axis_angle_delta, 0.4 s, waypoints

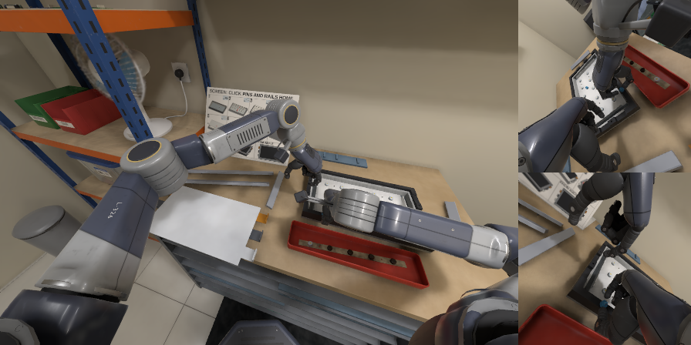R 423 -222 42, 5 -2 -100, 93 -36 5, 8, tips 17 31 107, 18 63 108, 7 44 74, -10 41 66, -21 39 60. L 512 -153 111, 19 11 -98, 29 94 17, 47, tips 15 -4 123, 15 -89 124, 6 -44 74, -10 -40 66, -21 -39 59. Base. Camera 117 -5 515, 73 -2 -68, -3 -100 0

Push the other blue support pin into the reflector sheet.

right position: 0.0 0.0 -0.2; gripper: 0.2; thumb: 0.0 0.4 0.0; index: 0.0 -0.4 0.0; middle: 0.0 0.0 0.0; ring: 0.0 0.0 -0.1; little: 0.0 0.0 0.0
left position: 0.0 0.0 0.0; gripper: 4.8; thumb: 0.0 -0.1 0.0; index: 0.0 0.0 0.0; middle: 0.0 0.0 0.0; ring: 0.0 0.0 0.0; little: 0.0 0.0 0.0
base: 0.0 0.0 0.0
